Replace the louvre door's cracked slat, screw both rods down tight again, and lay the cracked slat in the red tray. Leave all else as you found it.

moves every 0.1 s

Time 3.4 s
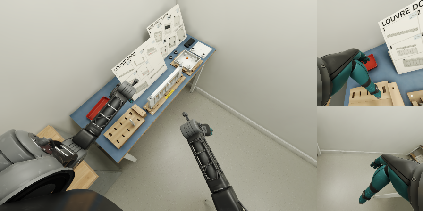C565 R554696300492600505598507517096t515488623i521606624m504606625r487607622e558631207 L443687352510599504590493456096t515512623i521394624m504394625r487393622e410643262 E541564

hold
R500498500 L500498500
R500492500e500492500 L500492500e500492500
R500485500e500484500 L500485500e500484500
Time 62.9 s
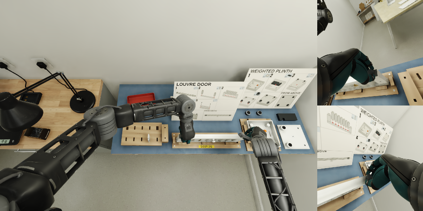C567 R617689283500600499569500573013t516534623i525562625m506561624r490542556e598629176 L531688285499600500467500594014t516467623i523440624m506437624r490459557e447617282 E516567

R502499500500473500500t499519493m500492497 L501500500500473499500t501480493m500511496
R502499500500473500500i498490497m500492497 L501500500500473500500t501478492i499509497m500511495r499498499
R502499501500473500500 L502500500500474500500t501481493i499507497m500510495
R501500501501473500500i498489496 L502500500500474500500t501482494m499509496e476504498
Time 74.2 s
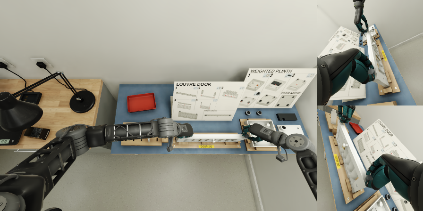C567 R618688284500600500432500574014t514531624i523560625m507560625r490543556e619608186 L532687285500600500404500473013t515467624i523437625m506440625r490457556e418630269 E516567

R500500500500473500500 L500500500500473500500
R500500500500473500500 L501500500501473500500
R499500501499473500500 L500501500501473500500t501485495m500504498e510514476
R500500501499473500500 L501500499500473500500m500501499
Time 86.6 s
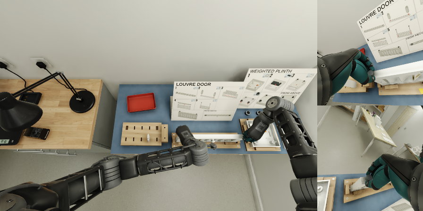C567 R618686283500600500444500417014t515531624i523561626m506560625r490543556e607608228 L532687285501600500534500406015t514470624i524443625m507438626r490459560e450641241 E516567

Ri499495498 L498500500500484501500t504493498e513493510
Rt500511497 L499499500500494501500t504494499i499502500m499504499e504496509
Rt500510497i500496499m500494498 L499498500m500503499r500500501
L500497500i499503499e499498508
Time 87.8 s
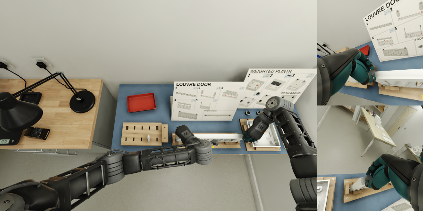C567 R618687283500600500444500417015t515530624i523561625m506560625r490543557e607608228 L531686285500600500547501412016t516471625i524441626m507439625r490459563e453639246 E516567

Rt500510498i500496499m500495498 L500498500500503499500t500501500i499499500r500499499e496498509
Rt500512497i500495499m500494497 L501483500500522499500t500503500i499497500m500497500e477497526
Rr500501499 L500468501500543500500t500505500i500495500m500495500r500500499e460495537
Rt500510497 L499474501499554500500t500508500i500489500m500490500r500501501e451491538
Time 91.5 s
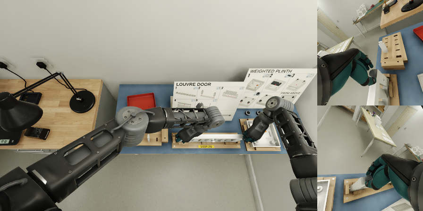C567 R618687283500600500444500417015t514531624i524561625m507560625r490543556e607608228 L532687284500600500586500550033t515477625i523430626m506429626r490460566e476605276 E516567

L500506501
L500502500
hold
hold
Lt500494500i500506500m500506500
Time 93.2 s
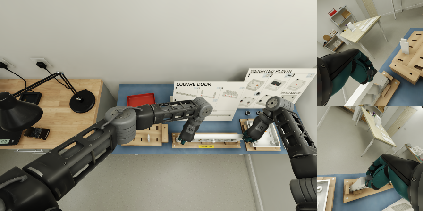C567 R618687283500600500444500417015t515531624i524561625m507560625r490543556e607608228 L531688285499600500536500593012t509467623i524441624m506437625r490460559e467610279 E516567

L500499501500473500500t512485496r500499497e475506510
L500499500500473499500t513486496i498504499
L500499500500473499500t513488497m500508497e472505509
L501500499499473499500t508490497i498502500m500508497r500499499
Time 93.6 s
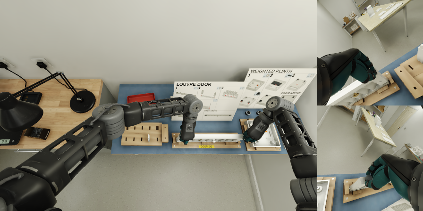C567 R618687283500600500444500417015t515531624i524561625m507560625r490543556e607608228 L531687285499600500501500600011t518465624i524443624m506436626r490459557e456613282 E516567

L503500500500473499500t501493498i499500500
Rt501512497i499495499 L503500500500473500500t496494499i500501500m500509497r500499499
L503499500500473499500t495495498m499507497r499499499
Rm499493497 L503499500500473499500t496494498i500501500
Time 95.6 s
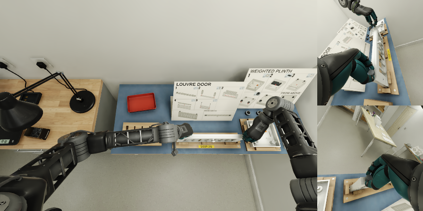C567 R618687283500600500444500417014t515531624i524561625m506560625r490543556e607608228 L532687285500600500411500455014t512469624i524440625m506439625r489457557e419634263 E516567

L500500500500473500500
L501500500501473501500t507488497m499506498
Rt500512496 L501500500501473501500e516511478
L501500499500473500500t509489497i499506499m500503499e516508483
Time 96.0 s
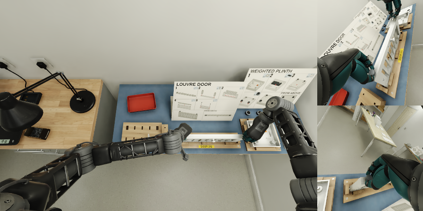C567 R618687283500600500444500417014t515531624i524561625m506559625r490543556e607608228 L531687285500600500436500423013t511468624i524439625m506442624r489457556e424640253 E516567

L502500499500473500500e518507486
L502500499500473501500t508490498m501500500
Rt501514496m500492497 L503500498500473501500t507492498i498505498
Ri499494498 L504500499500473500500t506494499i499504499r500500501
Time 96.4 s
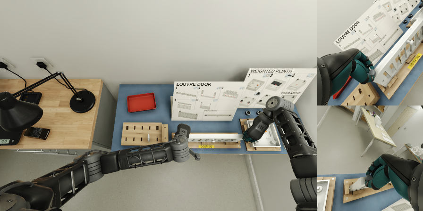C567 R618687283500600500444500417014t515531624i524561625m506559625r490543556e607608228 L531687285500600500471500404013t511468624i524439626m507441624r489457556e432643246 E516567

Rt501515495 L503500499500474500500t506495499i499503499m500499500r500501502
Rt501515496 L503500499500474501500t506496499i499502499r500501503
Rt500514496 L503501499500473501500r500501504e528498490
L502501499500473501500t505496499e526495500
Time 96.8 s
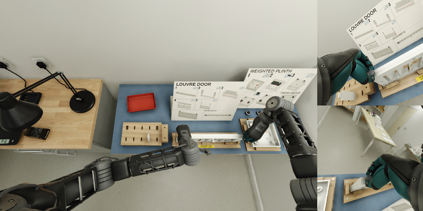C567 R618687283500600500444500417014t515531624i524561625m506559625r490543556e607608228 L532687285501600500511500401016t513470624i523439625m507439625r490458560e443643239 E516567

L501500500500473501500t505491498i500503499m499504498e524493508
Rt500512497i499495499m500493497 L500500499500473501500t506486497i499505499m499507498r500500499e524492512
L499500499500475501500t504481494i499508497m499509496r500500498e521491512
Rt501511497 L499500500500485501500i498509497m500510496r500499497e513493511
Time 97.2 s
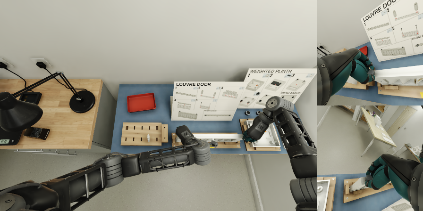C567 R618687283500600500444500417014t514531624i524560625m507559625r490543556e607608228 L532687285500600500546500411013t513468624i524440625m506439625r490458559e452640243 E516567

Rt501510497i499496498m500494497 L499499500t505484495i498508498m500509496
Rt500509498i499497499m500495498 L499497500500499500500t506486496i499506498r500499498e500498508
Rt500507498m500496498 L500497500t507487496m500507497r500499498e499497509
Rt500509498 L500497501t506488497i499505499m500506498e500498506
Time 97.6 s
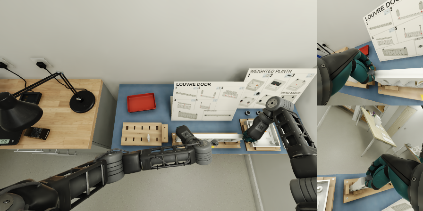C567 R618687283500600500444500417015t514530624i524561625m507560625r490543556e607608228 L531687285500600501547501412014t514468624i525440625m506439625r489457556e453639247 E516567

Rm499495498 Lt506490498i498504499m499505498
L500499500t504491498
Lt500493498m500503498
Lt499494498i499504498m500502499r500501501
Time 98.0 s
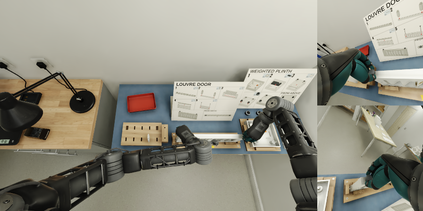C567 R618687283500600500444500417015t514531624i524561625m506560625r490543556e607608228 L531686285500600501547500412014t518469625i524438626m506440624r489457556e453639247 E516567

Lt498495499i500504499r500501502
Rt500507498 Lt499496499i500503499m500501499
Rm500496498r500500501 Lt500499500i500501500m500501500r500499500
Lt501501500i499499500m500499500r500499498
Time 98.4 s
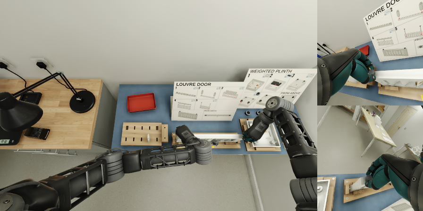C567 R618687283500600500444500417015t514530624i524561625m506560625r490543556e607608228 L531686285500600500547500412015t517469625i524438626m506440624r489457558e453639247 E516567

Rt500508498 Lt501503500i499496500m500497500
Rt500510497m500495498 Lt501503500m500497500r500500499
Ri499496499r500500499
Rt500511497 Lt500501500i500498500r500501503
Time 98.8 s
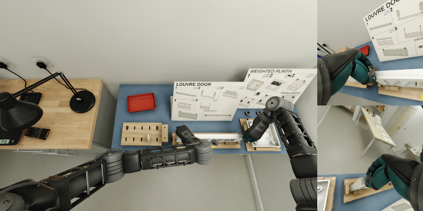C567 R618687283500600500444500417015t514531624i523561625m506560625r490543556e607608228 L531686285500600500547500412022t518473625i523434626m506437625r489457556e453639247 E516567

Rm500494498 L500504500t498500500i501500500m500499501r500501505
Ri499495498 L500507500t498499500m501498501r500501505e500498505
Rt501511497 L500505500r500501505
Rt501510497 Lr500501504
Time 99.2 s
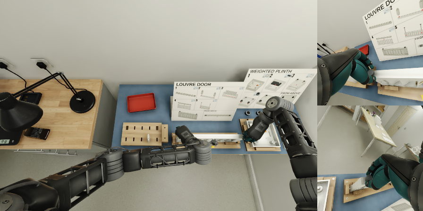C567 R618687283500600500444500417014t514531624i523561625m506560625r490543556e607608228 L531688285500600501547500412022t516472625i524434626m507435625r490458562e453639248 E516567

L501500500499500500500r500502504
Rt501512497
Rm500493497 Lt499500500
Rt501513496i499495499
Lt499495500i500505500m500504500
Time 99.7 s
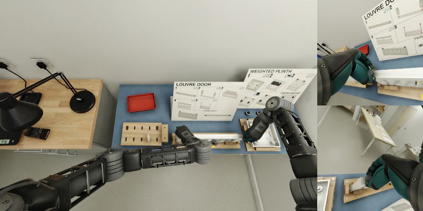C567 R618687283500600500444500417014t515531624i523561625m507560625r490543556e607608228 L532688285500600500547500412022t515472625i524435626m507435626r490460565e453638248 E516567

Rt500512497 Lt500489497i499506498m499505498
Lt500496500i500504500m500504500e499499506
Rt500510497m499494497 Lt501491497i499503499m500504498r500499499
Rt500509498i500496499m499495498 Lt501486495i499506498m500506497r501500497
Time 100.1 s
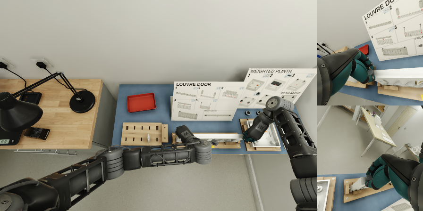C567 R618686283500600500444500417015t514531624i523561625m506559625r490543556e607608228 L532688285500600500547500412015t515468625i524439625m507438625r490460565e453638250 E516567

Rt500508498i500497499 Lt502483494i499507497m499507496
Rt500507498m500496498 Lt501486496i499506498m499506498r500500497
Rr500500501 Lt501484495i499507498m500508497r500500497
Rt500507498i499498499 Lt501485496m500507498
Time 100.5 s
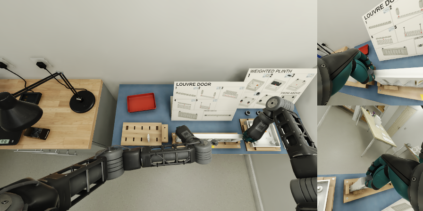C567 R618686283500600500444500417015t514530624i524561625m506560625r490543556e607608228 L532688285500600500547500412014t515467624i524439625m506438625r490460561e453638250 E516567

Rt500508498i499497499 Lt501486496r500500497
Rt500511497i499496499m500495498
Rt501513497i499495499m500494498 Lt501488496i499506498m500506497r500499497
Rt501513496r500500499 Lt501489497i499505499m500505498
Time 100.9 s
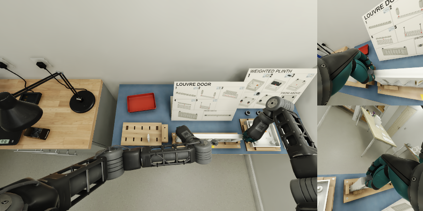C567 R618686283500600500444500417014t514531624i523561626m507560625r490543557e607608228 L532688285500600500547500412014t515468624i524439625m506438625r490459558e453638250 E516567

Ri499495498 Lt500490497i499504499r500499498
Rt500510497 Lm500504498r500499499
Rt500508498i500496499m500495498 Lt500491498m500504499r500499499
L500499500t501492498r500498499
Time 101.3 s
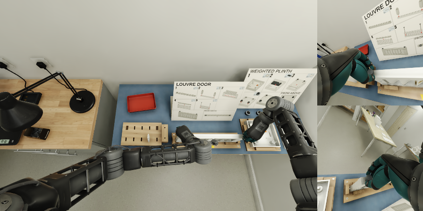C567 R618686283500600500444500417015t514531624i524561625m507560625r490543556e607608228 L532688285500600500547500412015t515468624i524439625m506438625r490458556e453638250 E516567

Rt501510498m499494498 L499498500e499497507
Rt501509498 L499497500i499503499e499496510
Rt500508498m499495498 L500497501t500492498m500503498e499497509
Rt500506498i499497499m500496498 Lt500493498r500501501
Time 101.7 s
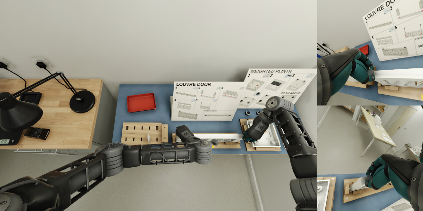C567 R618686283500600500444500417015t514531624i524561626m506560626r490543556e607608228 L532687285500600500547500412015t515468625i524439625m507438625r490456556e453637253 E516567

Rt500505498i499498499m500497498r500499501 L500499500m500503499
Rt500504499m500498499r500499503
Rt500507498m500497499 Lt501491498m499505499
Rt501511497i499496499m500495498 Lt501491497i499504499
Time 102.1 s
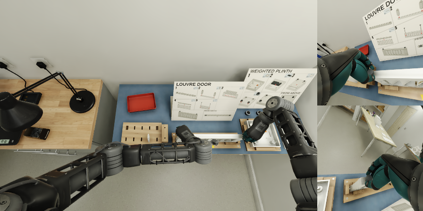C567 R618686283500600500444500417015t514530624i523561625m506560625r490542558e607608228 L531687285500600500547500412015t515468624i524439625m506438625r490457556e453637253 E516567

Rt501516495i499493498m500492497r500500499
Lt500499500i497503500m498503500
Rr500501498 Lt500498500i496505500m497506499
Lt500497500i496507500m497508499
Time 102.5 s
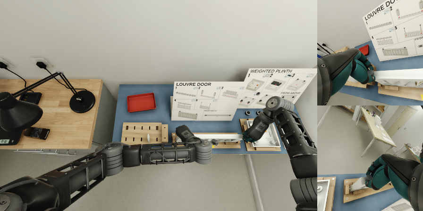C567 R618686283500600500444500417014t514531624i524561625m506560625r490543557e607608228 L532687285500600500547500412016t515471625i520440626m503440626r490457556e453637253 E516567

Rt501514496r500501499 Lt500493499i496508499m498508498
Lt501489498i498508498m500506498
Lt501484497i501504498m502503498
Rt501512497i499494498m500493497
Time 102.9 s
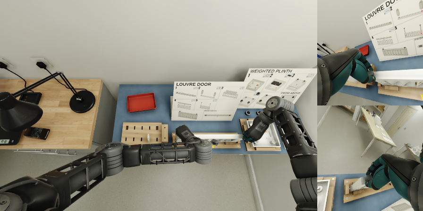C567 R618686283500600500444500417014t514531624i524561625m506560625r490543556e607608228 L532687285500600500547500412014t515471626i518441626m502443626r490457556e453637253 E516567

Ri499495498
Rt501511497
Rm499494498
Rt501510497i499496499
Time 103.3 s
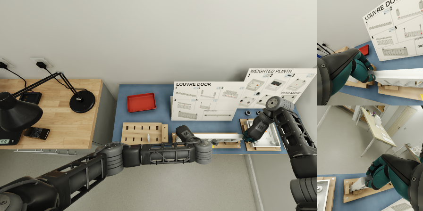C567 R618686283500600500444500417014t514531624i524561625m506560625r490543556e607608228 L532687285500600500547500412014t515469626i520439626m503441626r490457556e453637253 E516567

Rt501511497
hold
Rt500503500i496498500m498499499
Rt500504500i496496500m496500499
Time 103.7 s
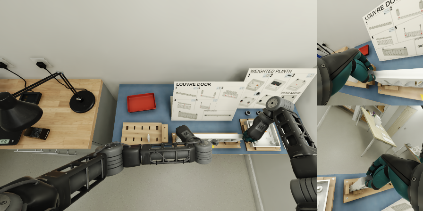C567 R618686283500600500444500417015t514531624i523561626m506560626r490543556e607608228 L532687285500600500547500412014t515469626i520439626m503441626r490457556e453637253 E516567

Rt500506501i496494500
Rt501509500i497492499m497499499
Rt502512498i499490497
Rt503514496i501491497m501498500
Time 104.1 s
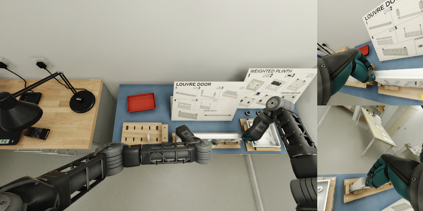C567 R618686283500600500444500417015t514531626i518561627m501560625r490543556e607608228 L532687285500600500547500412014t515469626i520439626m503440626r490457556e452637253 E516567

hold
hold
hold
hold
R500494500500503500500 L500495500501503500500
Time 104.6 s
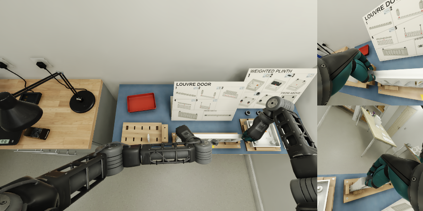C567 R618686283500600500444500417014t515532625i520562627m502560625r490543556e607608228 L532687285500600500547500412014t515469626i520439626m503440626r490457556e452637253 E516567

R500489500500506500500 L500489500501506500500e494496511
R500486500500507500500 L500486501500507500500e493494516
R500486500500508500500 L500486501500507500500e493494515
R500486500500508500500 L500486500499508500500e493496511
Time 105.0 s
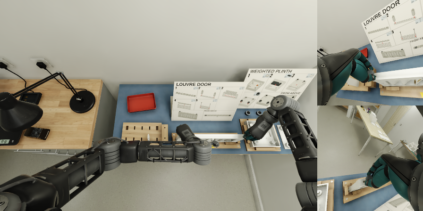C567 R618682283500600500437500422014t515532625i520562627m502560625r490543556e610607225 L532683285500600501540500408014t515469626i520439626m503440626r490457556e450635258 E516567

R500486499500509500500 L500485500499508500500e493497510
R500484500500511500500 L500483500500510500500
R500483500500513500500 L500479500500512500500
R500481500500515500500 L500477500500514500500
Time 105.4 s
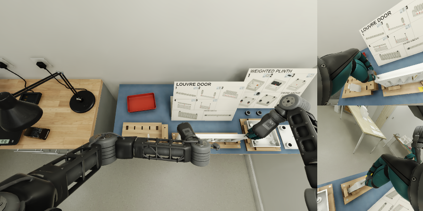C567 R618674283501600500424500435014t515532625i520562627m502560625r490543556e613605221 L531674285500600500524500403014t515469626i520439626m503440626r490457556e446633263 E516567

R500480500500516501500t500501498i502497498m502499500 L500476500500515500500
R501480500500516501500t500502497i503498498m503499500 L500476500500515500500
R501481500500516500500t500504496i504498498m504498499 L500475500500515500500
R500480500500516500500t501507496i502495497 L500475501500515500500e491490516
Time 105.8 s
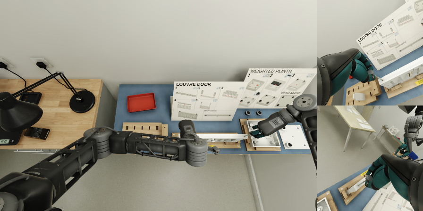C567 R618667283500600500412500452016t515530624i522562626m505560626r490543556e617604215 L531665285500600500505500400014t515469626i520439626m503440626r490457556e442631268 E516567

R500480500500515501500t501509497i499493498 L500476501500515500500
R500480500500515501500t501512498i496492498m498497499e509492486 L501476501500515500500
R500480500500516500500 L500476500500515500500
R501480500500516500500 L500475500500515500500
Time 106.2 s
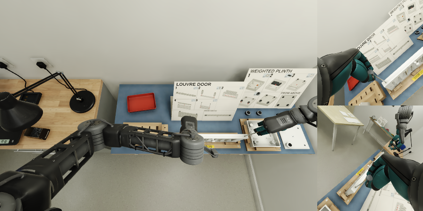C567 R618657283500600500403500477015t515531624i521561625m505560625r490543556e620601208 L531653285500600501479501402014t515469626i520439626m503440626r490457556e438627274 E516567

R500480500500516501500i499498500m498499500 L496478503499514500500
R500480500501515501500i500496500m498499500 L484489513499510500500
R498481500501515500500i500493500m498498500 L472501523500505500500e463492508
R488485497500516500500i500489498m500496499 L465509528e457492505
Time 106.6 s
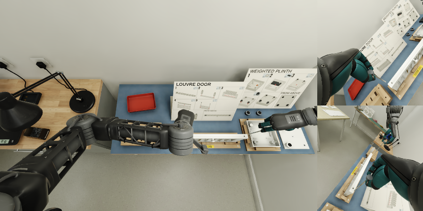C567 R618649283500600500400500500014t515533624i521563627m502561626r490543556e623598202 L525648290500600500464500407014t515469626i520439626m503440626r490457556e428623279 E516567

R476489494500516500500i500487496m501495498 L464513529500499500500e458495499
R464495491500514500500m503494497 L467518524e463501492
R456499490500513501500 L473522520500499500500
R452501489500513501500 L481526515500499500500
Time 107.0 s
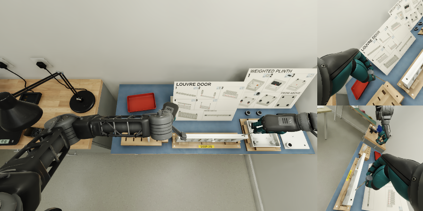C567 R603646280501600499402501522014t514531624i522560626m504559625r490543556e626595190 L511655301500600500465500406014t515469626i520439626m503440626r490457556e412622276 E516567

R452501489501512501500m500501500 L489529509
R453502488501512501500m499501500 L496531503
R454502489500512501500m498501500 L499530500
R459501491500511500500m498499500 L500524500
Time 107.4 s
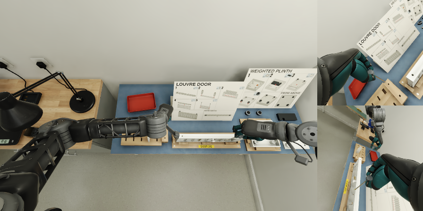C567 R585647275500600500407500537015t514531624i522560626m504561625r490543556e627591183 L508666303500600500466500406014t515469626i520439626m503440626r490457556e408624273 E516567

R465500492501509500500t503511497m499498500 L500517500
R474500494501507501500m500497500 L500509500
R483501496500505501500e501496499
R491501498
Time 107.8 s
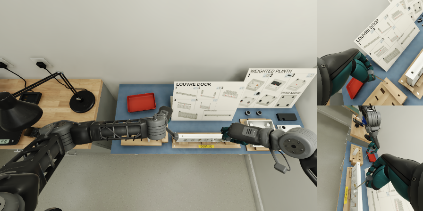C567 R571647272500600500413500549014t514531624i522560626m503560626r490543556e627589181 L508673303500600500466500406014t515469626i520439626m503440626r490457556e408625271 E516567

hold
hold
hold
L501502500
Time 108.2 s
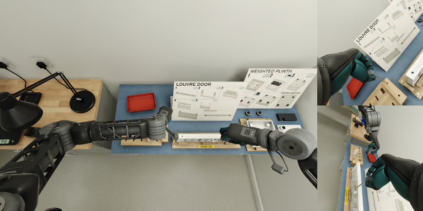C567 R570647272500600500413500550014t514531624i522560626m503560626r490543556e627589181 L508673303500600500466500406014t515469626i520439626m503440626r490457556e408625271 E516567

L502505499500500501500
L502506498499500502500
L502505499
hold
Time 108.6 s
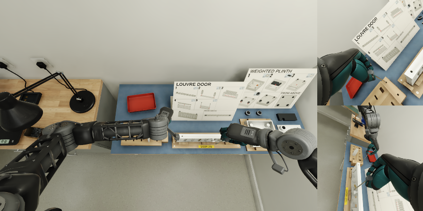C567 R570647272500600500413500550014t514531624i522560626m503560626r490543556e627589181 L509675303498600499466499406014t515469626i520439626m503440626r490457556e409626271 E516567

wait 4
L500501499
L499501499
L499502499
L500504500
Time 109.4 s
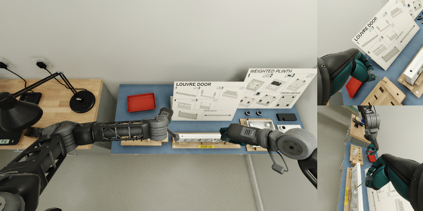C567 R570647272500600500413500550014t514531624i522560626m503559626r490543556e628589181 L509676302499600499466499406014t515469626i520439626m503440626r490457556e409626271 E516567

L500505500
L500505500e501499502
L500505500
L500505501
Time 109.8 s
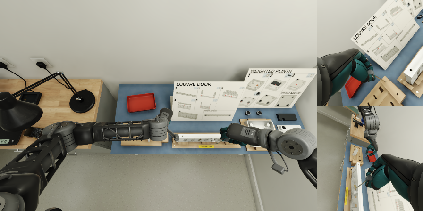C567 R570647272500600500413500550014t514531624i522560626m503559626r490543556e628589181 L509678302498600499466499406014t515469626i520439626m503440626r490457556e409626271 E516567

L500506500
L500506500
L500505500
L500505500
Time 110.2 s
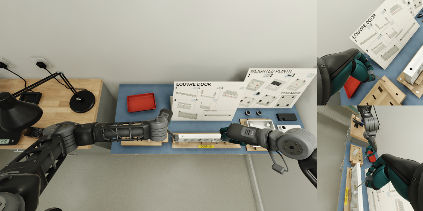C567 R570647272500600500413500550014t514531624i522560626m503560626r490543556e627589181 L509680302498600499466498406014t515469626i520439626m503440626r490457556e410627270 E516567

L500505500
L500505500
L500506500
L500506500
